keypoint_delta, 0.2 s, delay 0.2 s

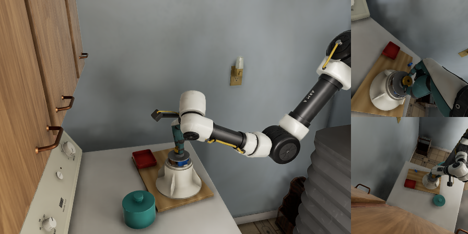R 10 469 795, 1 100 0, -23 0 97, 12, tips 15 28 124, 15 67 126, 6 43 72, -10 40 64, -21 39 57. Base. Camera 634, 0 40 91, 100 0 0

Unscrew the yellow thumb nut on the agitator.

R501500501506499516492500481t501513497i502487496m500500496r500500496l501501496 B500500500
